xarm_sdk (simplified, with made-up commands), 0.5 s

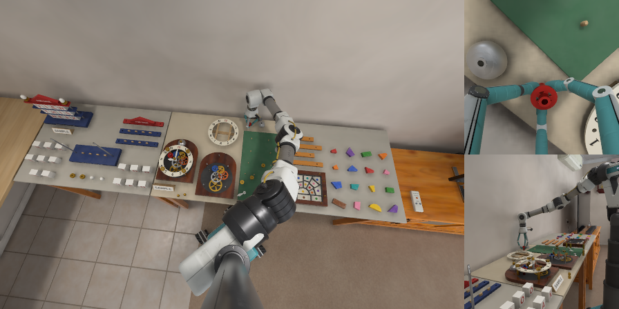R 514 -593 24, 0 0 -100, 51 86 0, 11, tips 0 -9 199, 10 6 199, -13 7 199. Base. Head -39 67. Camera 21 -49 1228, 30 -24 -92, -62 -78 0
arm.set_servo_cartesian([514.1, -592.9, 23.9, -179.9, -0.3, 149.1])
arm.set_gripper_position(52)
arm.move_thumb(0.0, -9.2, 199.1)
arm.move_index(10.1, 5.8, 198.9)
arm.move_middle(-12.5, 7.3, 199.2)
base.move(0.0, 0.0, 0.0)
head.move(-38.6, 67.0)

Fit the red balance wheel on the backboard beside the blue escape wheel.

arm.set_servo_cartesian([508.1, -566.7, 52.1, -179.9, -0.1, 153.1])
arm.set_gripper_position(0)
arm.move_thumb(0.0, 1.8, 195.1)
arm.move_index(-4.1, -2.3, 192.7)
arm.move_middle(2.4, -0.7, 193.2)
